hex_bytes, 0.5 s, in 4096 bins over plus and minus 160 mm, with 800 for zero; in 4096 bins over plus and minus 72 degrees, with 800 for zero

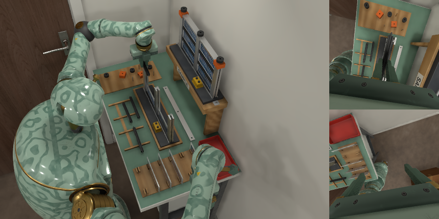R 131 992 432, 1 100 0, 32 0 -95, 110. L -87 994 1037, -5 99 15, 94 -1 34, 11. Base. Camera 1259, 1 79 61, 100 -1 0

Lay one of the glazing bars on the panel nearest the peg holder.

8008008008008008000007108D995B80C8077EEEE6800800800
